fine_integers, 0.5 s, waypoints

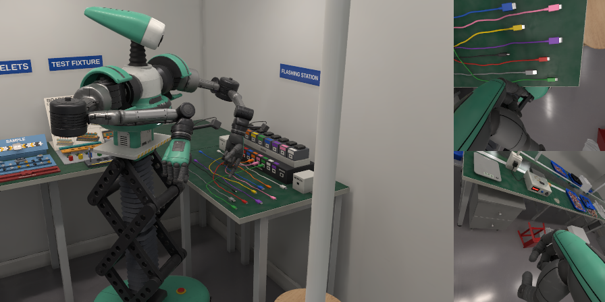R 377 -359 251, 0 0 -100, 26 -97 0, 8, tips 18 30 107, 18 64 108, 6 44 74, -10 40 66, -21 39 60. L 355 59 159, -13 -84 -52, 9 -53 84, 72, tips 15 12 123, 15 -105 124, 6 -43 75, -10 -40 66, -21 -39 60. Base. Camera 935 -1410 763, -35 88 -32, 93 37 0
37681,-35891,25075,31112,4149,-19,839,1763,3025,10656,1759,6372,10796,648,4356,7417,-985,4005,6637,-2107,3937,5988,35516,5888,15918,21241,266,-1908,7165,1510,1225,12300,1498,-10548,12363,611,-4332,7467,-965,-4023,6613,-2144,-3899,6004,0,0,0

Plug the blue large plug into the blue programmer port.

37665,-35869,25082,31116,4150,-16,826,1750,3020,10656,1739,6340,10789,645,4367,7438,-987,4006,6633,-2084,3938,6005,35823,11353,13372,25987,-3871,-1666,7186,1501,1198,12309,1488,-10567,12415,631,-4393,7510,-954,-4022,6625,-2126,-3922,5990,1,-3,-3
